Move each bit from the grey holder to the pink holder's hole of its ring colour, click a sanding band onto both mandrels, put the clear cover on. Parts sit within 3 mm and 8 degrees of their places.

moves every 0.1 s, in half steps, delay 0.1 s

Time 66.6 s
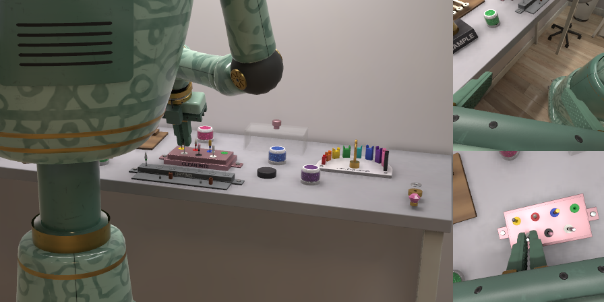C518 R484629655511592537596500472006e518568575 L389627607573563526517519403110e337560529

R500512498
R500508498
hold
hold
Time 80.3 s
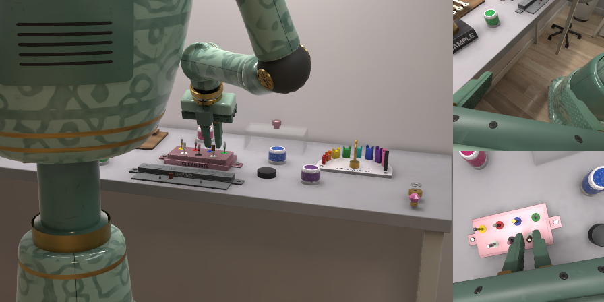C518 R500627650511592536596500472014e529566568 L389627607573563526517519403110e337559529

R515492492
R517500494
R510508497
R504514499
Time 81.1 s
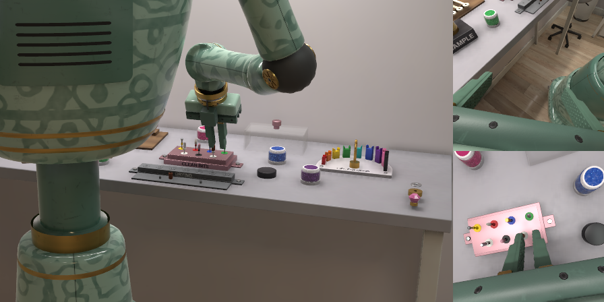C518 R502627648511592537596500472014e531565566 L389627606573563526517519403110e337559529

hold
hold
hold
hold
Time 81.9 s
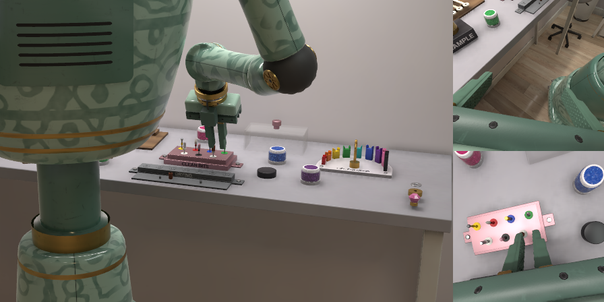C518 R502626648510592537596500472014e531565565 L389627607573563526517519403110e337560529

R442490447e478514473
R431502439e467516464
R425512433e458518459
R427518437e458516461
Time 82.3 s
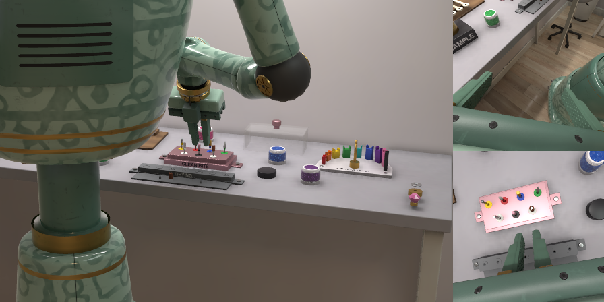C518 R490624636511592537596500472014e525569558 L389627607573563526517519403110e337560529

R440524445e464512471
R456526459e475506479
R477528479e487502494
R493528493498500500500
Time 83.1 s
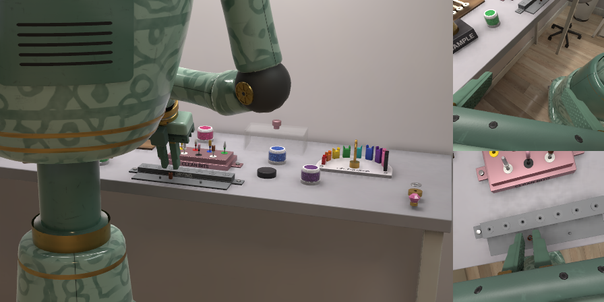C518 R478632626511593536596500472014e519571553 L389627607573563526517519403110e337560529

R502512500
R502524500
R500524500
R500518500
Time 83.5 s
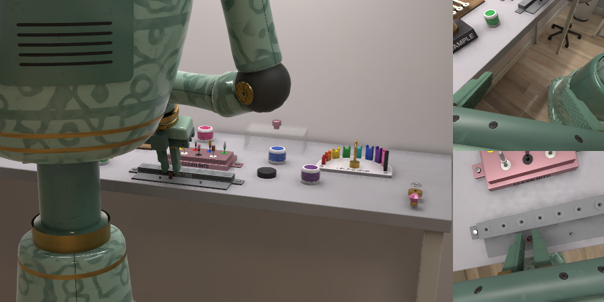C518 R478635626511593536596500472014e519571554 L389627607573563526517519403110e337560529

hold
hold
hold
R500500500500500500486
hold
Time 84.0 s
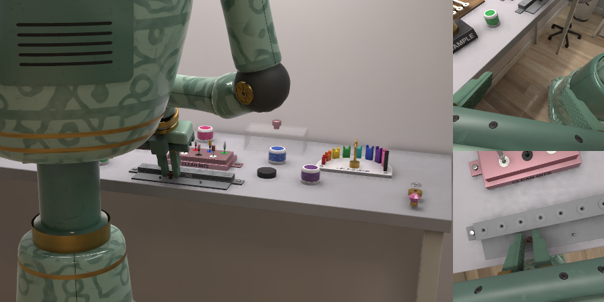C518 R478637626511593536596500472014e519571554 L389627607573563526517519403110e337560529

hold
hold
R500486498
R500462498
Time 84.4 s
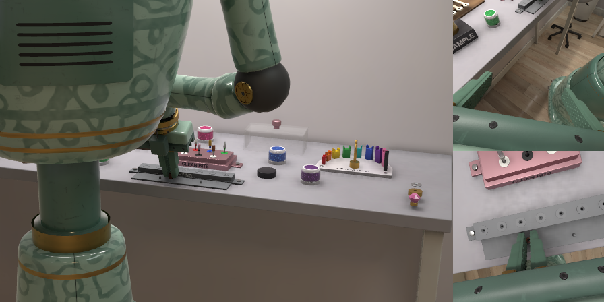C518 R478637626511593536596500472007e519571554 L389627607573563526517519403110e337560529

R504450512
R508454533
R512464557e497500541
R514470577e498498557
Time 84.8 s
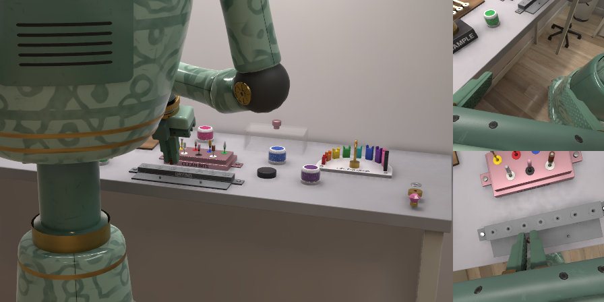C518 R479628629511593536596500472007e519571554 L389627607573563526517519403110e337560529

R518476588e495496567
R520482590
R517492580
R512500563
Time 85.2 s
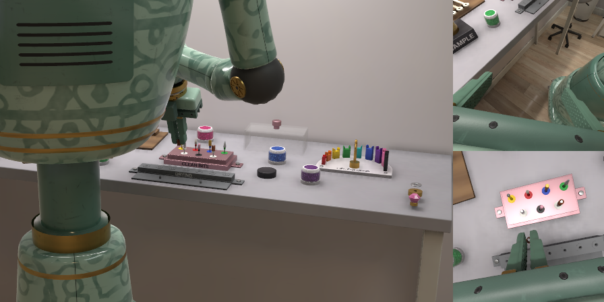C518 R483623648511593536596499472007e517570571 L389627607573563526517519403110e337560529

R509506539
hold
R500500502
hold
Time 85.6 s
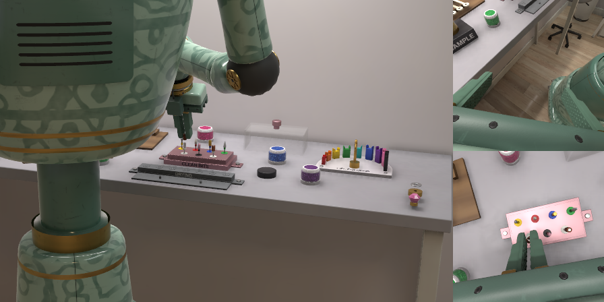C518 R484624655511593536596499472007e516569575 L389627607573563526517519403110e337560529

hold
R500500500
R500500500500500502500
R502504500
R502508500
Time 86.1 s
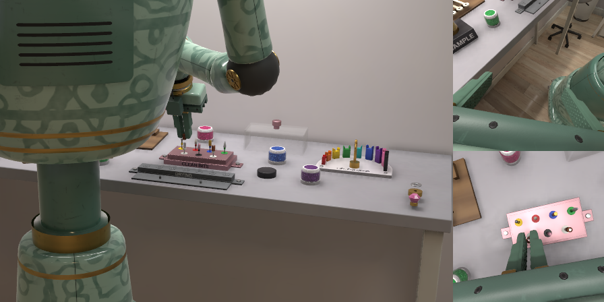C518 R484624655511593536596500472007e516569575 L389627607573563526517519403110e337560529

R500512500
R500512500
R500510500
R500510498
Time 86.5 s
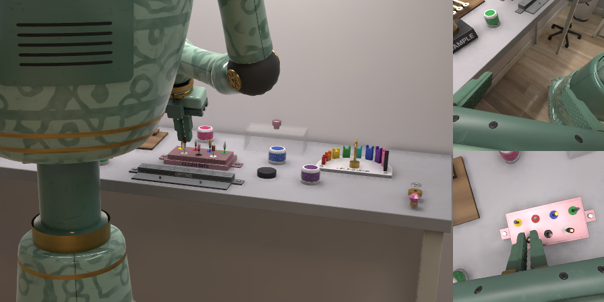C518 R484626655510593536596500472007e516569575 L389627607573563526517519403110e337560529

R500510498
R500510498
hold
hold
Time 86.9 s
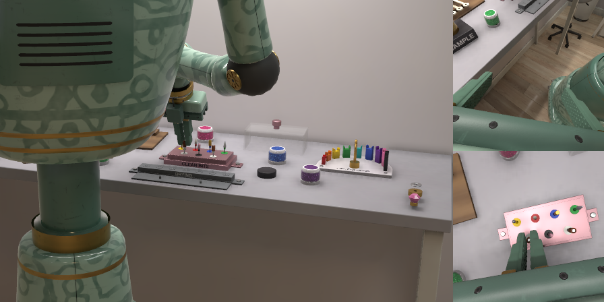C518 R484628655510593536596500472007e516569575 L389627607573563526517519403110e337560529

hold
R500498500500500500510
R500498500500500500507
hold
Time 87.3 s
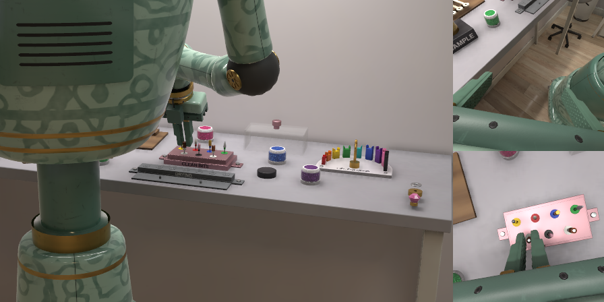C518 R484629655510593536596500472017e516569575 L389627607573563526517519403110e337560529

R500500500
R499496496
R497486492
R491484491
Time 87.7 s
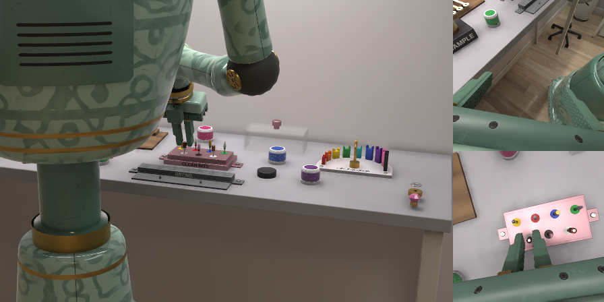C518 R484628655510593536596500472014e516569575 L389627607573563526517519403110e337560529

R484490498
R482500502
R490508503
R498514500
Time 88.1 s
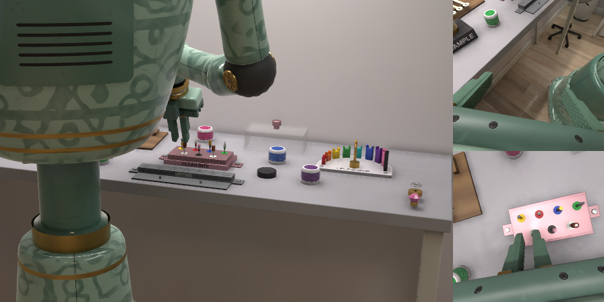C518 R481627654510593536596500472014e514569575 L389627607573563526517519403110e337560529

R502516500
R502522498
R502528498
R502532500
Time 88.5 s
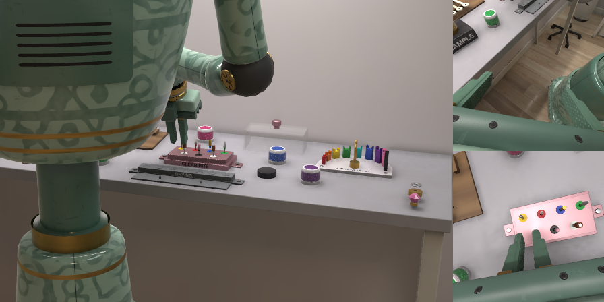C518 R481627655511592537596500472014e514569575 L389627606573563526517519403110e337560529

hold
hold
hold
R504504497496500503531
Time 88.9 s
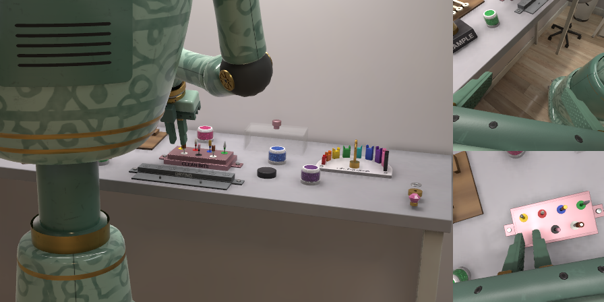C518 R481628655511592537596500472014e513569575 L389627606573563526517520403110e337560529

R506478499e512498500
R513456506
R524444511500498502500
R550456524502494500500
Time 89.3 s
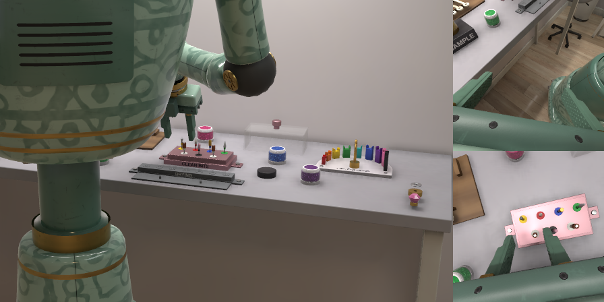C518 R482622655510593536596500472045e516569575 L390627607573563526517519403110e337560529

R578468542502492500500
R596482554504490499500
R602492555504490499500
R602498553504490499500
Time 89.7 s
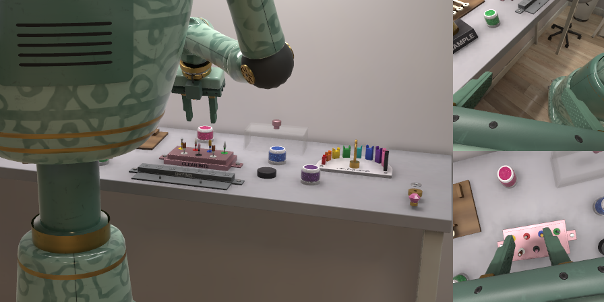C518 R499616664508592539598500478045e528564579 L389627607573563526517519403110e337560529

R602498555504490499500
R604498557504490499500
R602500553504490499500
R591498548504492499500
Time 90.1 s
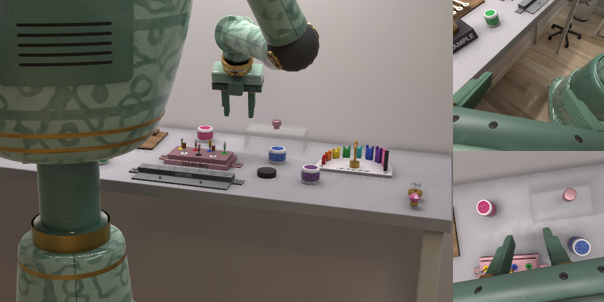C518 R517616674506591541599500484045e535558583 L389627607573563526517519403110e337560529

R576498540502494500500
R557498531502496500500
R541500521502496500500
R521500509
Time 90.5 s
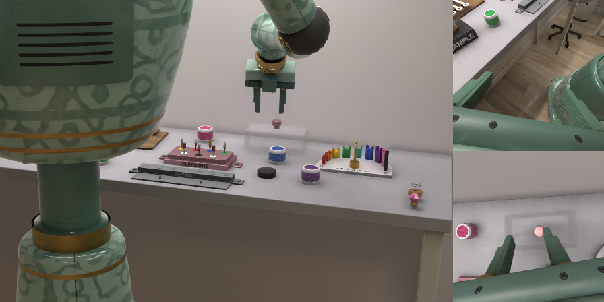C518 R534616683504590542599500489045e539553589 L389627607573563526517519403110e337560529

hold
R500498500
hold
R500504500
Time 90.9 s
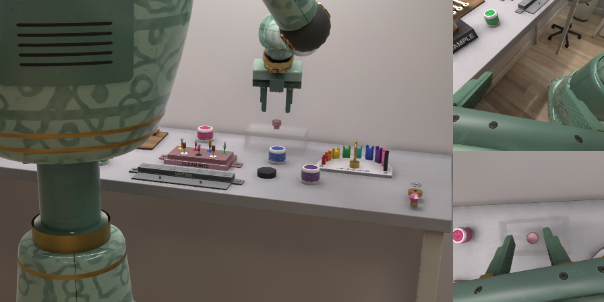C518 R537616684504590543600501490045e540552590 L389627607573563526517519403110e337560529

R504526497
R506546497
R504546497
R500532498
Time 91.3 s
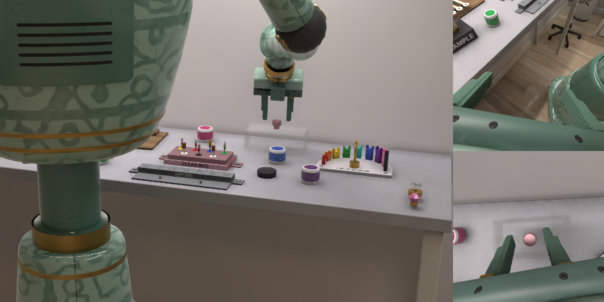C518 R538623684504590543600501490045e537553592 L389627607573563526517519403110e337560529

hold
hold
R500500500
hold
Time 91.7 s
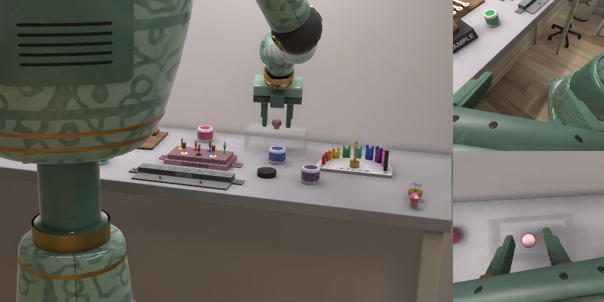C518 R538625684504590543600500490045e536553592 L389627607573563526517519403110e337560529

R500500500
R500498498500500500460
R500498498500500500460
R500500500500500500473
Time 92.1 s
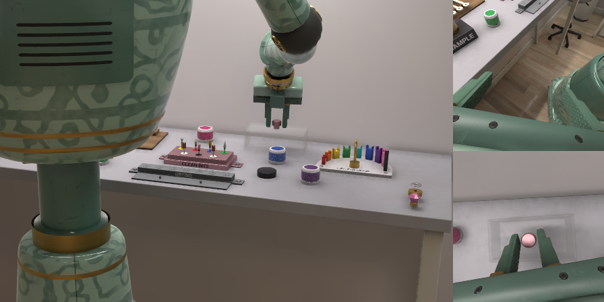C518 R538625684504590543600500490021e536553592 L389627607573563526517519403110e337560529

hold
R500496500
R502478500
R500454498
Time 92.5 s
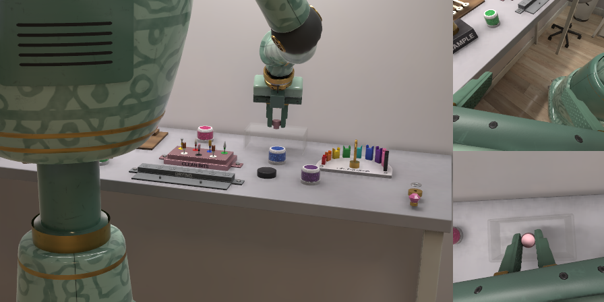C518 R538623684504590543600500490021e537553591 L389627607573563526517519403110e337560529

R491428493500502500500
R476414483
R447420467500502500500
R421442450500502500500
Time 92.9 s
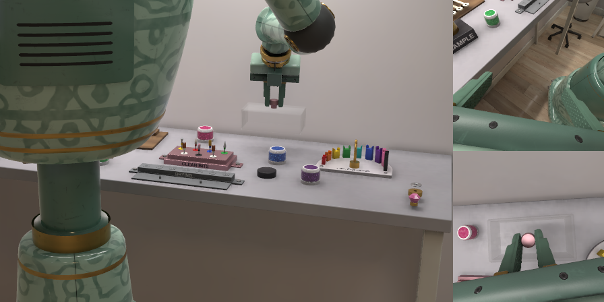C518 R532608681505590543599500489021e542552586 L389627607573563526517519403110e337560529

R403468438500502500500e499518466
R396488435500502500500
R390498434
R394502435500502502500
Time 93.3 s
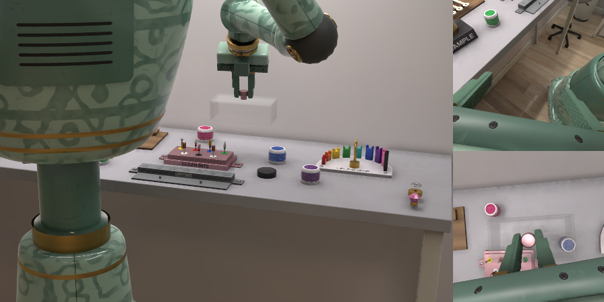C518 R514604669506590543599500488021e542555581 L389627607573563526517519403110e337560529

R403508440498504502500
R421514450
R443524467
R467536482
